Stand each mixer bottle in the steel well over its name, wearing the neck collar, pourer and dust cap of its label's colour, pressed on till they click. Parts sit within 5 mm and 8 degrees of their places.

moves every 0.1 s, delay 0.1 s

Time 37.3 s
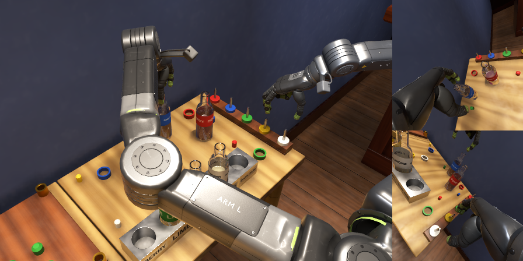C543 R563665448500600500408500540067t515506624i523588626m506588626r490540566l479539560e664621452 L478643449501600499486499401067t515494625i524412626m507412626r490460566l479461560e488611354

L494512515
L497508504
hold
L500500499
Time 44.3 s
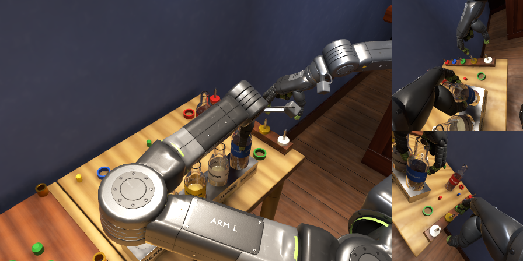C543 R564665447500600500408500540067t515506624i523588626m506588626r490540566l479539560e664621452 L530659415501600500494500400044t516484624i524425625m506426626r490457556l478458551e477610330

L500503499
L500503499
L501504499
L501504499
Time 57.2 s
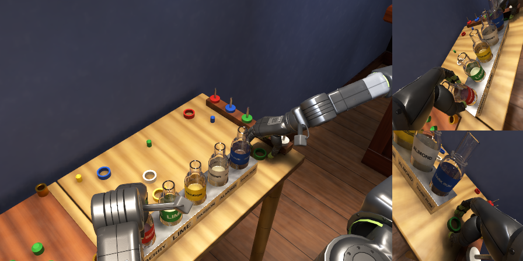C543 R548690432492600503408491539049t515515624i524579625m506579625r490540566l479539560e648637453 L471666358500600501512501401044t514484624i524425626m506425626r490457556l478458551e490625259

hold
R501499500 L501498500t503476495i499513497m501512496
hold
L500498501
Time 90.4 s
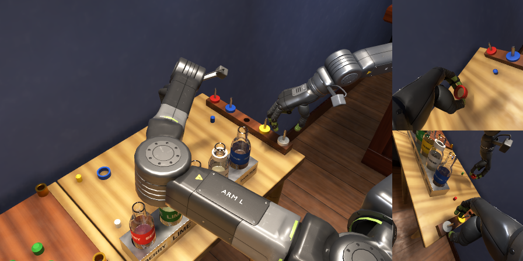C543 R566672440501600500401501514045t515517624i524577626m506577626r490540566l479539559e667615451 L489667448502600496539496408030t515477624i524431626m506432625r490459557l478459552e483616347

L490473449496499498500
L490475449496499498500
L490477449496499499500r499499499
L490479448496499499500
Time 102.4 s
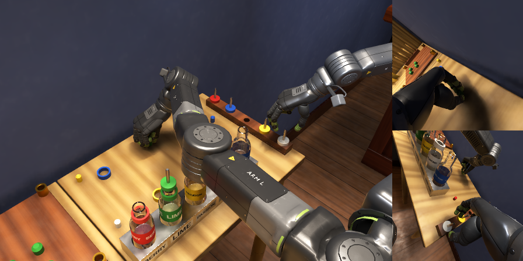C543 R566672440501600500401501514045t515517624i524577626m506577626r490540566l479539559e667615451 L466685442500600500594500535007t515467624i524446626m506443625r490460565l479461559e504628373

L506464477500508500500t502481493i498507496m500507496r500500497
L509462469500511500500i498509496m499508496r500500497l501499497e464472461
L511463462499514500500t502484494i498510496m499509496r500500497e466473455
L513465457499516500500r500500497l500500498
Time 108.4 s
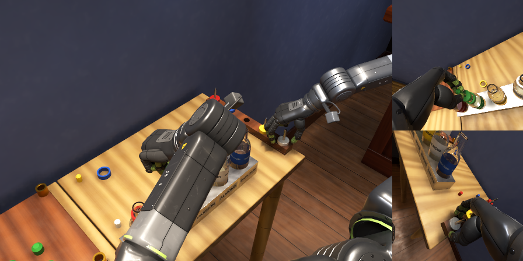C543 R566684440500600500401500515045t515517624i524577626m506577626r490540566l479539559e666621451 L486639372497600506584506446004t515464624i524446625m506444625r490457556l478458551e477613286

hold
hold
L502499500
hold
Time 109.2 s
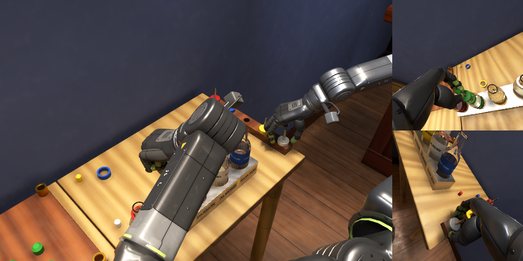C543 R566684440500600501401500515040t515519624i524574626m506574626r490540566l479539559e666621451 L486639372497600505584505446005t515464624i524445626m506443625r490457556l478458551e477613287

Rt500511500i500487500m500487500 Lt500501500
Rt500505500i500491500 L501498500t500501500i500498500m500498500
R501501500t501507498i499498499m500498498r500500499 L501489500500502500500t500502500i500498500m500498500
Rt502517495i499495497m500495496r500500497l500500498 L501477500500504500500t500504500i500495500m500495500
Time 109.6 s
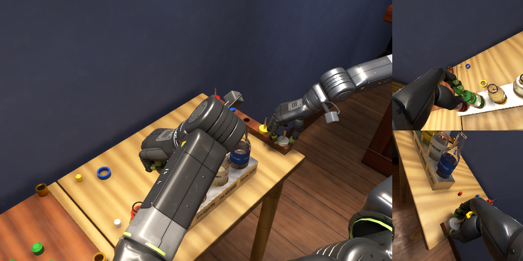C543 R566684440500600501401500515028t515522625i524565626m506565626r490540566l479539559e666621451 L486637372497600505583505445010t515467624i524443626m506441625r490457556l478458551e477612287

Rt503526492i498492496m499492495l501500497 L500469503500509500500t500511500i500488500m500489500r500501502l500501501
R501499500t502524493i499490497r500500497 L498469507500515500500t500515500i500484500m500485500r500502506l500502505
R500490500t502524493i498487497m500488496r500500497l501501497 L495479513500519500500t500515500i499483500m500485500r500501504l500501504
R499477500m500488496r500500497 L492492519500520500500t500509500r500501503l501501506
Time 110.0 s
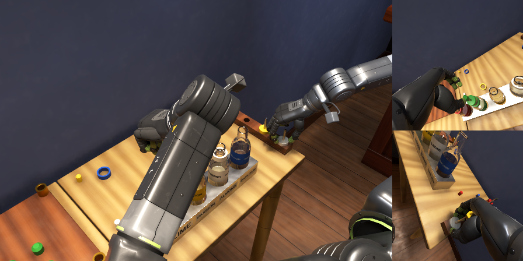C543 R566683440500600500401500515025t515526624i524567625m506566625r490540562l479539556e666620451 L485626375498600505572505430040t515481624i524427626m506426625r490459560l478460554e477610288

R496462497i498487496r500500497l500500498 L491504520499520499500r500502504
R491452493500501500500r500501497l500500498 L492510519500519500500l501501504
R484449486 L494513516500519500500l500500502
R478452481500502500500r500501498l500501498e474471499 L495514514500519500500r500500502
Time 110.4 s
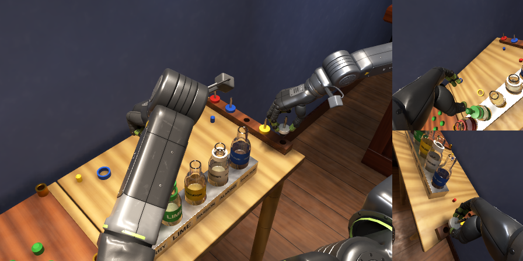C543 R562666437500600501401500516025t515525624i524566625m506565625r490541559l479540553e663612451 L482629383500600504549503413049t515485624i523421626m506421625r490461564l479461559e477612289

R473457477 L495515513500519500500r500499501
R470460475500502500500r500501498l500501498 L495516512500519500500r500499501
R467463473 L496517510500520500500r500499501
R466466471500502500500 L497516509500520500500
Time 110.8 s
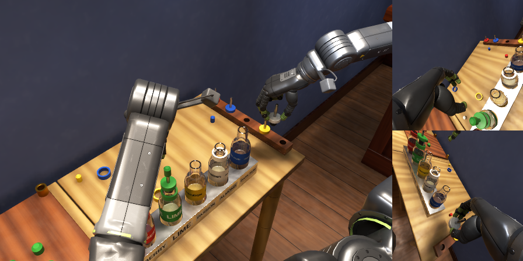C543 R549649427500600501402500519025t515525624i524566625m506565625r490542557l478541551e648601450 L480636388501600503523502403049t515485624i523421626m506421625r490460566l478461559e476615290

R464471469t501524492r499501499l500501500 L498516508500519500500
R462476467500502501500e453477484 L499516507500519500500e499503504
R460482467500502501500 L499517506500519500500e498501504
R460488466 L499516505500520500500e498503507
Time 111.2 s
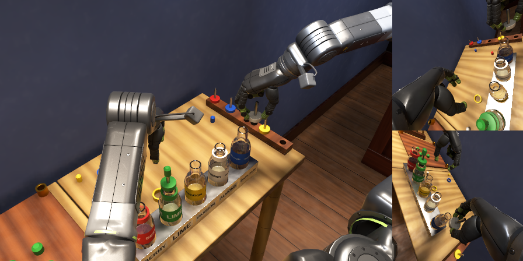C543 R533639414500600500402500521025t515525624i524566625m506566625r490542556l478542551e628592444 L478644392502600502495502400049t515485624i523421626m506421625r490460566l478461559e475617292

R460493467500501500500 L499517505500520501500
R462498469 L500517505500520501500
R473503477500501501500 L500517504500519501500
R486509486 L500518503500519500500
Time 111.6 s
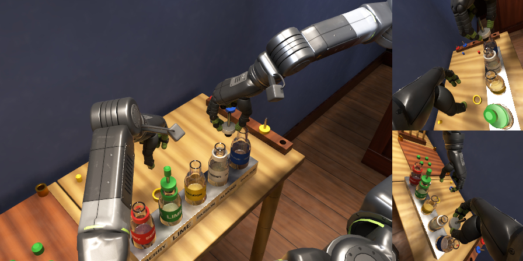C543 R517638402501600500403501522025t515525624i524566625m506566625r490542556l478542551e610590436 L477652393502600501467501406049t515485624i523421626m506421625r490460566l478461559e474619296

R495508494 L501519503500520500500
R500504498 L501519503500520500500
R501500500 L501519502500519501500
L501520501500519501500
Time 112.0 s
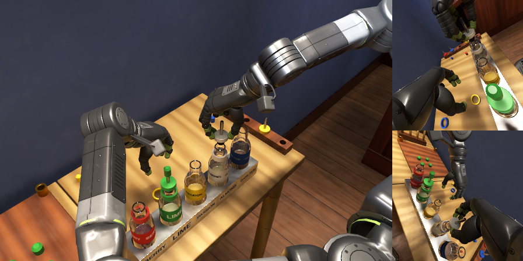C543 R515641401500600500403500523025t515525624i524566625m506566625r490542556l478542551e608591435 L477660395502600500442501418049t515485624i523421626m506421625r490460566l478461559e474622302

L501521501500520501500
L500522501500520501500
L501523501500519501500
L501524501500519500500e500506519
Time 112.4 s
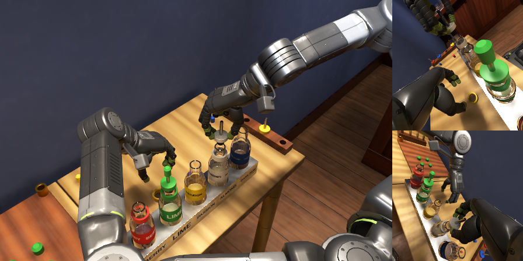C543 R515641401500600500403500523025t515525624i524566625m506566625r490542556l478542551e608591435 L477670395501600500422501438049t515485624i523421626m506421625r490460566l478461559e473626309

L501526500499519500500
L502526499500518501500
L502524499500514501500
L501518500500509501500
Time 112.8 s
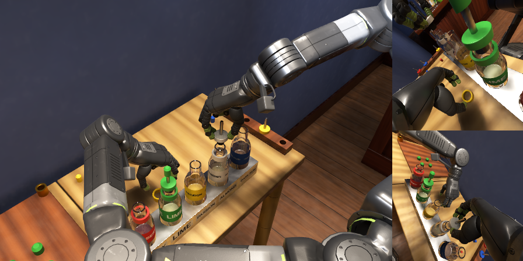C543 R515641401500600500403500523025t515525624i524566625m506566625r490542556l478542551e608591435 L477681395500600500409500459049t515485624i523421626m506421625r490460566l478461559e474630316

L501511499500505500500
L502504499500502500500
hold
hold
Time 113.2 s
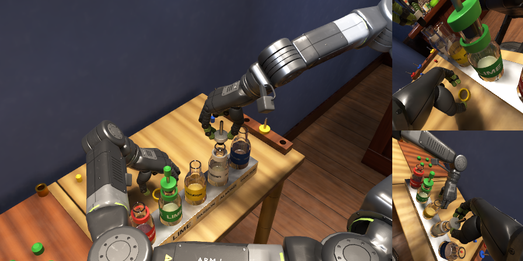C543 R515641401500600500403500523025t515525624i524566625m506566625r490542556l478542551e608591435 L477684395500600499407500463049t515485624i523421626m506421625r490460566l478461559e474631317

hold
hold
R502499500
R503500500
R504500501
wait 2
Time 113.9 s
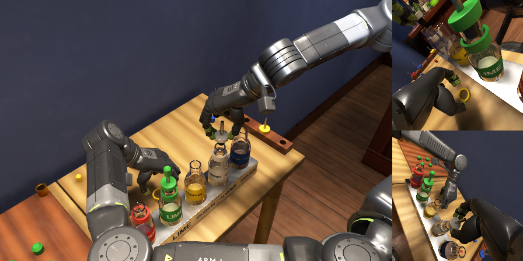C543 R516641401500600500403500523025t515525624i524566625m506566625r490542556l478542551e609591435 L477684395500600499407500463049t515485624i523421626m506421625r490460566l478461559e474631317

hold
R501499499 L501499500
R500500499 L501501500
R500502499 L501503500
R500504499 L501504500
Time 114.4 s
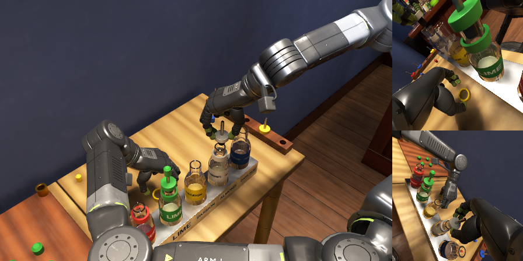C543 R515642401500600500403500523025t515525624i524566625m506566625r490542556l478542551e608591435 L477684395500600499407500463049t515485624i523421626m506421625r490460566l478461559e474631317

R500504498 L502504501500500501500
R501504499 L502504500
R502504499 L501504500
R502504500 L501504499
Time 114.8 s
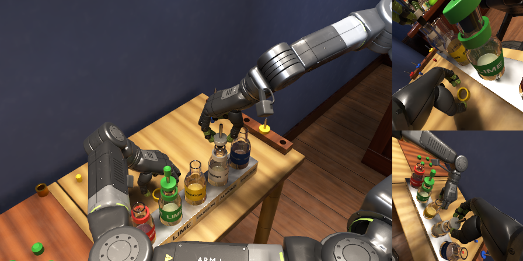C543 R515644401500600500403500523025t515525624i524566625m506566625r490542556l478542551e608592435 L477687395500600499407500463049t515485624i523421626m506421625r490460566l478461559e474632317

R501504500 L501504500
R501505500 L501504500
R502505499 L501504500
R502504500 L502504499
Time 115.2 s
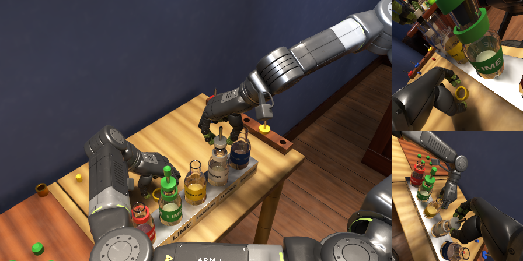C543 R515646400500600500403500523025t515525624i524566625m506566625r490542556l478542551e607593436 L477689395500600499407500463049t515485624i523421626m506421625r490460566l478461559e474633318

R501504500 L502504499
R501504500
R502504499 L501500500
R502504500
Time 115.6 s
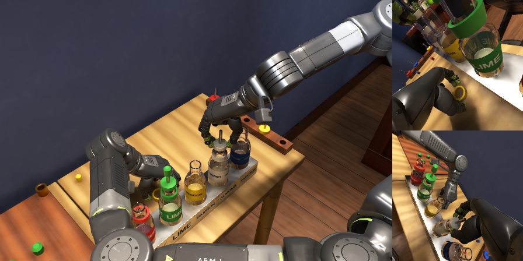C543 R515648401500600500403500523025t514525624i524566625m506566625r490542556l478542551e607594436 L477691395500600499407499463049t515485624i523421626m506421625r490460566l478461559e474634317

R502506500
R502508500
R501499500500500500500
hold
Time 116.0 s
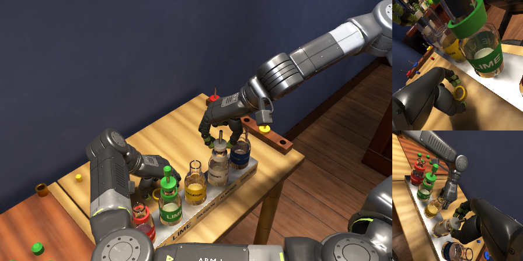C543 R515649401499600501403499523025t514525624i524565625m506565625r490542556l478542551e607594436 L477691395500600499407499463049t515485624i523421626m506421625r490460566l478461559e474634318

hold
hold
hold
hold
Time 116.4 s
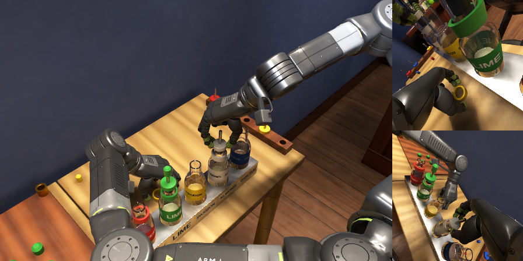C543 R515648401499600500403499523025t514525624i524565625m506565625r490542556l478542551e607594436 L477691395500600499407500463049t515485624i523421626m506421625r490460566l478461559e474634318

R502498500t502518495i499491497m500492497 L501499500t500497500i500503500m500503500
Rt501506499i500497499m500497499 L501500500t500491500i500509500m500508500
R502498499t500499500i500501500m500501500 Lt500488500i500513500m500512500
R502496499t500499500m500501500 Lt500489500i500513500m500512500
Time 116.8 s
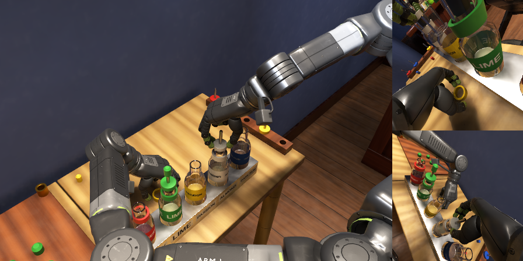C543 R515648401500600500403499523027t515524624i524566625m506566625r490542556l478542551e607594436 L477691395500600499407500463039t515480624i524426626m506427625r490460566l478461559e474634318

R502486499t500499500i499502500m500502500 L501500499m500511500
R501475500t500498500i500502500m500502500 Lt500495499i500503499m500501499r500500499
R501467500t500495500i500506500m500507500r500499501l500499501 Lt501487497i499504498m500502498r500500497l501500498
R502467502500501500500t500494500i500508500m500509500r501497503l500500503 L501499499t502482495i499505497m500504496
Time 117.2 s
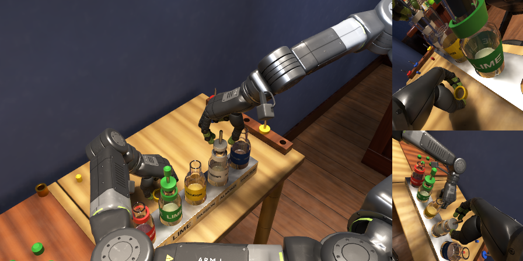C543 R515642401499600500403499523032t514522624i524569625m506569625r490542556l478542551e608591435 L477691395500600500407500463032t515479625i524431626m506432626r490460566l478461559e474634318

R509478510i500507500r500498506l500499504 L501488499500500500500t502484496i499507498r500500497l501499497
R516494520500502500500l501497504 L501473500500501499500t502483496i499511498m500509497r500500497
R524511529500502500500t501499500r500500503l501498504 L502458500501501498500t501484496l500500498
R528520536500503500500m501500500r500500502 L503448500502502496500r500500497l500500498
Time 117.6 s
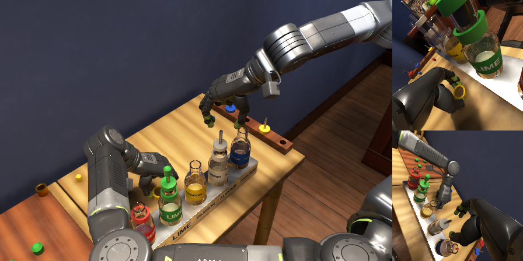C543 R519635406499600501403499525045t514517624i524576625m506577625r490540562l478539556e615590439 L477684395501600500407501464030t515476624i524430626m507431625r490460562l479460556e474631317

R530525538500504500500r500500502l500500503 L503444499502502495500e499481501
R530526538500504500500r500500502 L505443498502502495500r500499497l500499498
R530526538500504499500r500500502 L509444496502502494500
R529525537500504499500r500500502l501500501e534515514 L515448493502503494500m499508498r500499498l500499498
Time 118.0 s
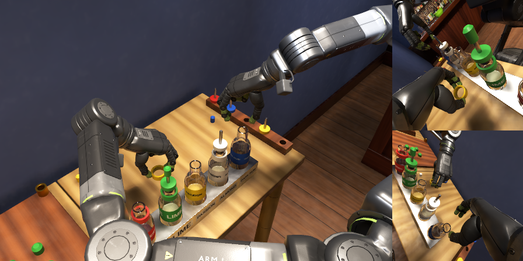C543 R531646422499600500404499530045t515517624i524577625m507577625r490540564l478539559e630597447 L478661395508600503406508467030t515477624i524431626m507431625r490459559l478459554e474624317

R529525537500504500500e533514511 L523455490501503494500
R529526538500504500500 L531465487501502495500t502483496r500499498l500499498
R530526539500504500500 L538478484501502495500
R529525538500504500500 L540488484501502496500
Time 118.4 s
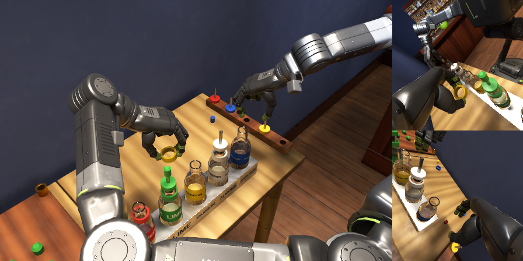C543 R543657437500600500406500535045t515517624i524577625m507577625r490540566l479539560e644604451 L489645390515599505406516470030t515477624i524431626m506432625r490458557l478458552e473621312

R527526535500504500500 L531500488501501497500r499499499e500501484
R524526530 L518507493
R516523520500502500500 L508507497500500498500
R509518510
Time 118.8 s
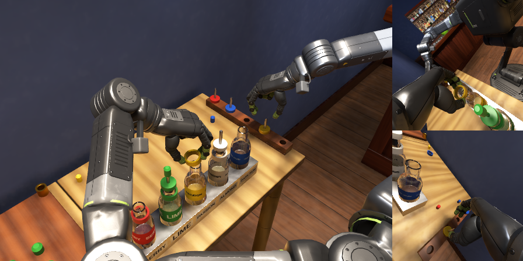C543 R553668451500600500408500539045t515517624i524577625m507577625r490540566l479539560e654611452 L499645386519598505406519472030t515477624i524431626m506432625r490457556l478458551e473622307

R503511503
hold
hold
hold
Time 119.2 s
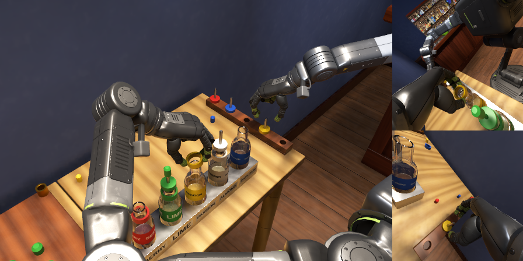C543 R554672452500600500408500540045t515517624i524577625m507577625r490540566l479539560e655613452 L499646386520598505406520472030t515477624i524431626m506432625r490457556l478458551e473622307

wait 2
R501501500 L501501500
R501503500 L501502500
R501505500 L501502500
R500504499 L501502500499500500500
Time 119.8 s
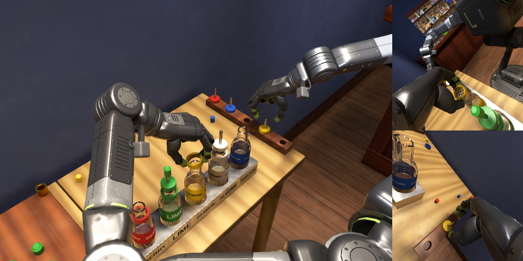C543 R554673453500600500408500540045t515517624i524577625m507577625r490540566l479539560e655613452 L499647386520598505406520472030t515477624i524431626m506432625r490457556l478458551e473622307

R500504499 L501503500
R500504500 L501504500
R501505500 L503503500
R501504500 L505501501500500501500
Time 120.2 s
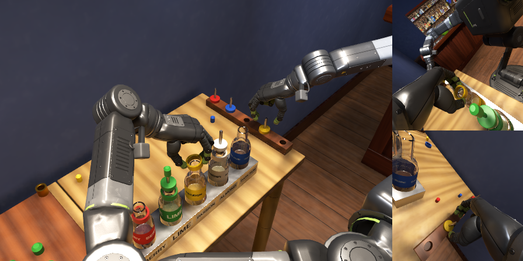C543 R554675453500600500408500540045t515517624i524577625m507577625r490540566l479539560e654614453 L499648386520598504406520471030t515477624i524431626m506432625r490457556l478458551e473623307

R501504499500499500500 L504501501500500503500
R501504500 L503503500499500505500
R501505500 L502504500498500507500
R501505500 L502503500497500509500
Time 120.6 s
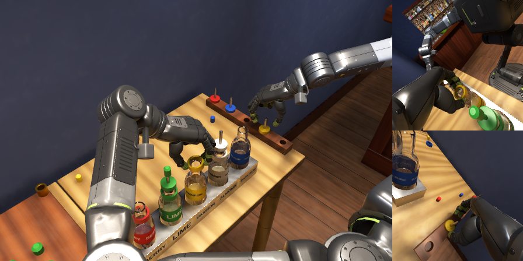C543 R554677453500600500408500539045t515517624i524577625m507577625r490540566l479539560e654616453 L500650387515599503405515471030t515477624i524431626m506432625r490457556l478458551e473623308

R501504499 L503503500497500509500
R501504499 L503504500498500508500
R501504499 L503504500498500507500
R501505500 L502504500499500505500
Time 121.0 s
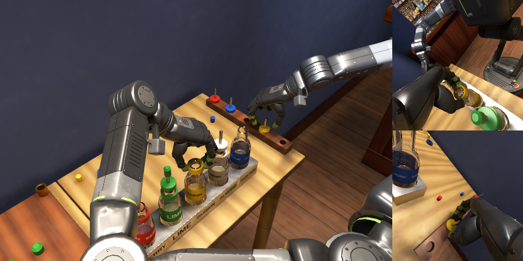C543 R554680452500600500408500539045t515517624i524577625m507577625r490540566l479539560e653617453 L500652387503600500404503471030t515477624i524431626m506432625r490457556l478458551e473621309

R501504500 L502504500499500503500
R501504500 L501505499
R501504499 L501504499
R501505500 L501504499
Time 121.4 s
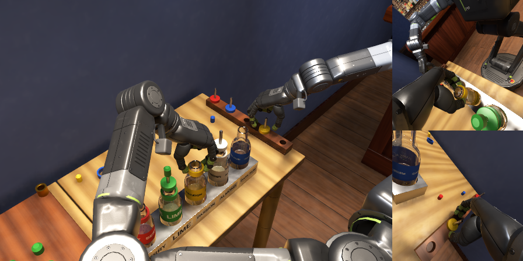C543 R554682453500600500408500539045t515517624i524577625m507577625r490540566l479539560e653618453 L500654387499600498404499471030t515477624i524431626m506432625r490457556l478458551e473622309

R501504500 L502504500
R501504500 L501504500
L501504499
L501504499
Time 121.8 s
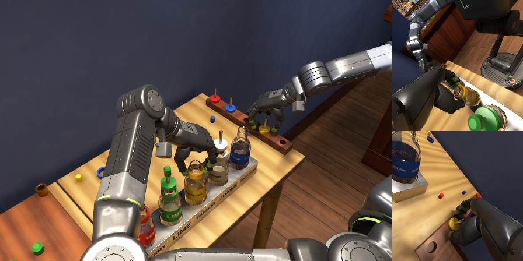C543 R554684453500600500408500539045t515517624i524577625m507577625r490540566l479539560e653619453 L500656387499600498404499471030t515477624i524431626m506432625r490457556l478458551e473623309

hold
L501499499
hold
hold
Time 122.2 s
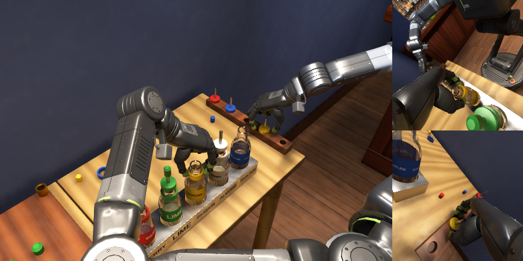C543 R554684453500600500408500539045t515517624i524577625m507577625r490540566l479539560e653619453 L500656387499600498404499471030t516477624i524431626m506432625r490457556l478458551e473623309

hold
hold
hold
R501500500t500502500i500498500m500498500 L501499500t500486497i498509498m500506498
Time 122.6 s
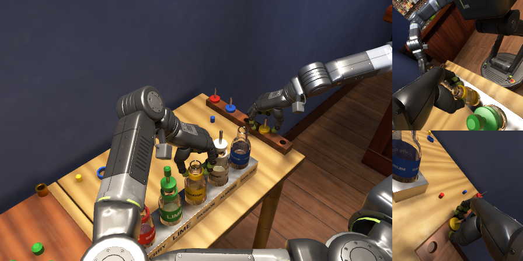C543 R554684453500600500408500539045t515517624i524577625m507577625r490540566l479539560e653619453 L500656387499600498404499471030t516477624i524431626m506432625r490457556l478458551e473623309

R501501500t500508500i500492500m500492500 L501498500t500495499i499503499m500502499
Rt500512500i500488500m500488500 Lt500501500i500499500m500499500
Rt500511500i500488500m500488500 L501496500m500499500
Rt500501500i500489500m500488500 L501486500t500501500i500498500m500498500
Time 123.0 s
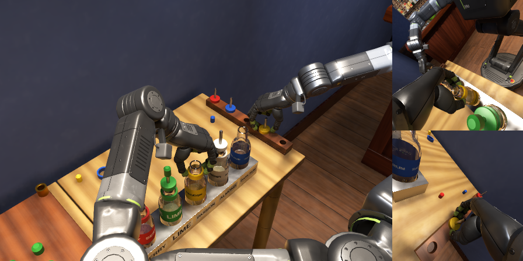C543 R554684453500600500408500539029t515523624i524567625m507568625r490540566l479539560e653619453 L500656387499600498404499471033t515478624i524430626m506431625r490457556l478458551e473622309

Rt501507498i499498499m499498498r500500499l500500499 L500475500t500502500i500498500m500498500
Rt502518495i498496498m499496497r500500497l500500497 L497468501500498500500t500505500i500494500m500495500r500500501l500500501
R502498499t503527492i498494497m499495496l501500497 L491469504500494500500t500508500i500492500m500492500r500500503l501502503
R501488499t502524493i499491497m500492496r500500497 L478484510500490500500t500505500r501503505l501503504
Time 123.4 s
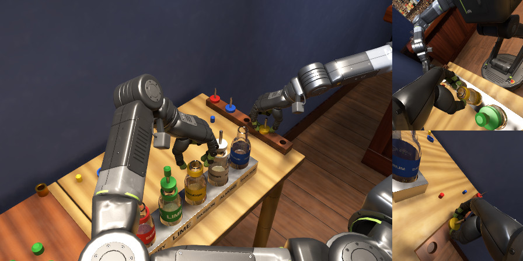C543 R554685453500600500408500539026t515525624i523566625m506566625r490540564l479539558e653619453 L499647387500600498405499469041t515482625i524425626m506427625r490458556l478458551e473619311

R498477499t502523493i499487496m500488496r500500497l501501497 L465502515500486500500r500502506l500501504
R488471497500498500500i498486496 L460515516500483500500r500501503l500501502e500502502
R476470494500496500500t501522493r500500497l500500498 L461520515501481500500i500500499r500500502l500500502e500504499
R463474491500495500500i498487496r500501497l500500498 L463522514501481501500r500500502e500505499
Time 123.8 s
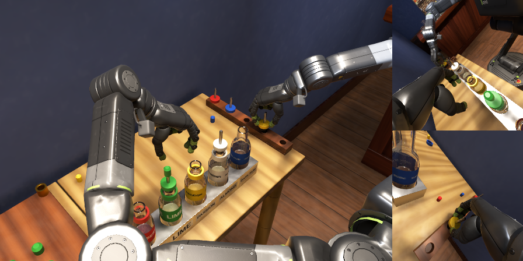C543 R551676452500600500407500538025t516526624i524567625m506566625r490540560l479540555e649614453 L485648393501600498413500450050t515486624i524421626m506421625r490460562l478460556e473620312

R455478489500495500500 L465522514500481501500l501500502
R451481488500494500500 L467521514500481501500r500500502
R452481488500493501500t502523493r500501498l500501498 L468521514501481501500r500500502l500500502
R453480486500492501500 L468520513501481501500r500500502
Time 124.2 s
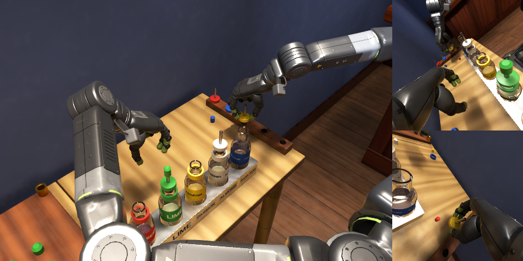C543 R532667448501600499405501530025t515526624i524566625m506566625r490541558l479540553e631611450 L470657400501600498430499428050t515486624i524421625m506421625r490460564l479460558e473623314

R454479484501492501500 L469520513501481501500l500500501
R457478478501491501500r499501499l500501499 L468520514500480501500
R461478473500491500500 L468521514500481501500
R467477467500492500500 L466522515501481501500e501505515
